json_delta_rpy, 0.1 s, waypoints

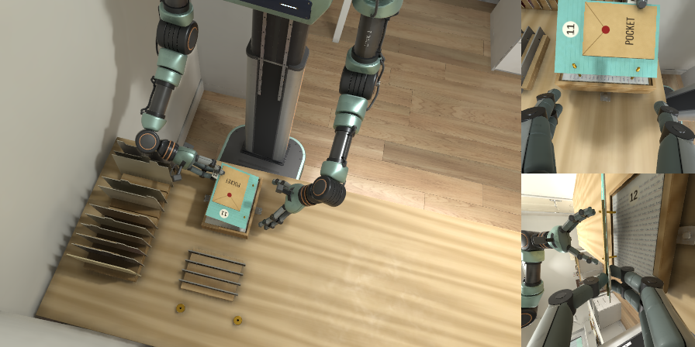R 373 -35 110, -7 90 -42, 4 -42 -91, 0, tips 0 -9 144, 12 7 146, -12 7 146. L 404 148 81, 6 -61 -79, -100 -9 0, 126, tips 0 75 145, 12 -74 147, -12 -74 147. Base. Camera 854 205 1245, -42 -9 -90, -32 95 5

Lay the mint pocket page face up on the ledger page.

{"right": {"position": {"x": -0.1, "y": -1.4, "z": -10.4}, "rotation": {"roll": -2.8, "pitch": -0.4, "yaw": 0.0}, "thumb": {"thumb_x": 0.0, "thumb_y": 21.7, "thumb_z": -12.9}, "index": {"index_x": 0.0, "index_y": -17.0, "index_z": -8.9}, "middle": {"middle_x": 0.0, "middle_y": -16.9, "middle_z": -8.8}}, "left": {"position": {"x": 0.0, "y": 0.1, "z": -0.2}, "rotation": {"roll": -0.1, "pitch": 0.3, "yaw": 0.5}}, "base": {"forward": -0.3, "left": -0.5, "turn_left": 0.0}}
